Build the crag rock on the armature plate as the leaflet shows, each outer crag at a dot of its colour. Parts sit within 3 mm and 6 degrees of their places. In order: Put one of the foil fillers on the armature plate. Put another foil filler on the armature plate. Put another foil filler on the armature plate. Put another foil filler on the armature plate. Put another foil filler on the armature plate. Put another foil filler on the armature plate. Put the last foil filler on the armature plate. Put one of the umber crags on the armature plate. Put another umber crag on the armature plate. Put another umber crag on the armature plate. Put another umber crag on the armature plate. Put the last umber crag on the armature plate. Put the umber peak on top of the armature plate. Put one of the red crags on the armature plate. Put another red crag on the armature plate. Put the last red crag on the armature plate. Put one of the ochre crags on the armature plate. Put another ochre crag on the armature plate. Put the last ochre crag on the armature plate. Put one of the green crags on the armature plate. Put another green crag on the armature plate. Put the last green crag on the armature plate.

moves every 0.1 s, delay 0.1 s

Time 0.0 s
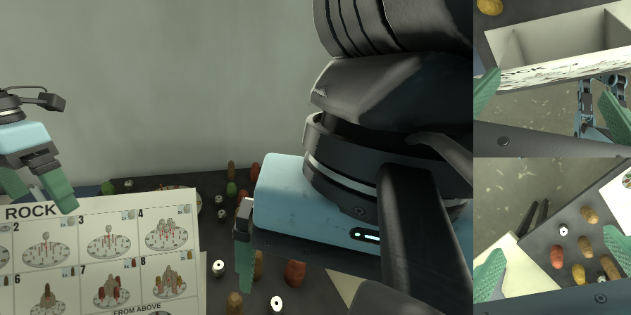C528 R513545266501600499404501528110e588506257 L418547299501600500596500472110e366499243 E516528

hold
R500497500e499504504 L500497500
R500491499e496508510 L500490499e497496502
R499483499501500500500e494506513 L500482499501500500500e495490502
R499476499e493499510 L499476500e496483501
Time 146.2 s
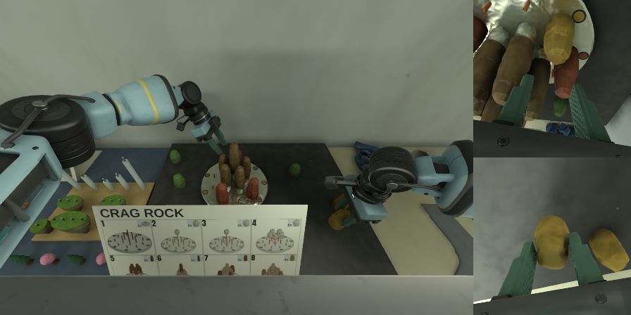C546 R571616303500600500503500600037e633539260 L484602363546588487528500596042e419541305 E500546

R449470516500499500500e466480543 L472487504504520509500
R448472516e464482540 L464498505505524510500
R447472516500499501500e461483537 L462505506506526511500
R447474516e459484534 L463510507507526511500
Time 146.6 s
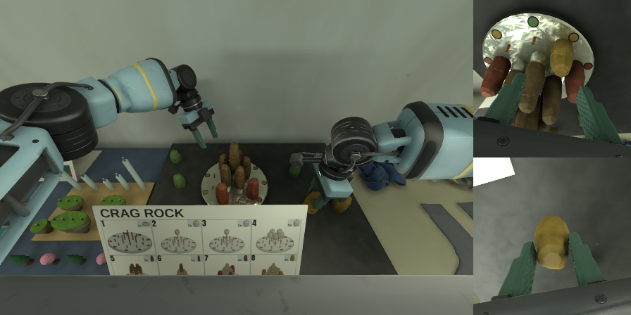C546 R548604310501600500502500600037e619531279 L471598365529594481556499583058e423537305 E500546

R447474516e456484531 L466511507509527510500
R447475516500499500500e454485527 L467511507510527508500
R446475517e452487524 L468511508510526507500
R446477517e451488520 L469512509511526507500
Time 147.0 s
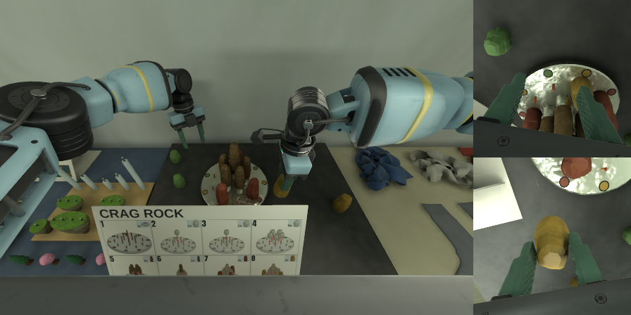C546 R525593317500600500501500600037e600524293 L456602368509599487584499554058e422536305 E500546

R446480516500499500500 L470515509512527506500
R445479517 L471512510513527504500
R444484517 L470516509512526502500
R443487517501499501500 L470517510512526501500
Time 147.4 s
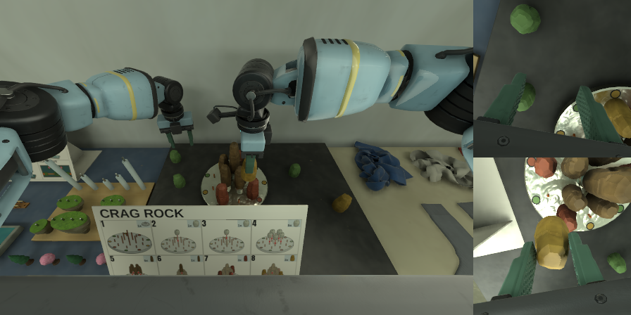C546 R498583326501600499500501600037e571520302 L441610372499600506599500512058e408536302 E500546

R444493517 L470517510513526500500
R448500517 L471519509512524499500e470508488
R458510514 L476518508509518499500e479509491
R469520511 L483514506506513499500
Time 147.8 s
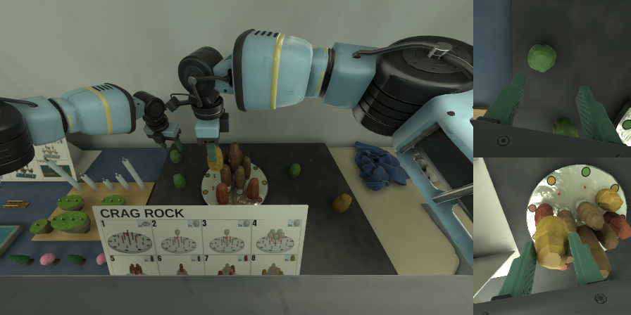C546 R478582332500600500499500600037e552522303 L430617376504598521598500480058e398538298 E500546

R483535507 L492509503503507499500
R493544504 L498502502
R499549502500499500500
R500548501
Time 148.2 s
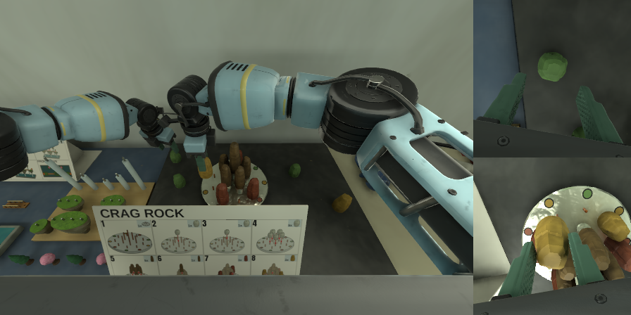C546 R471601334500600500498500600037e540534303 L427619377507597525596500471058e394541297 E500546

R500540500
R500528500
R501514500
hold
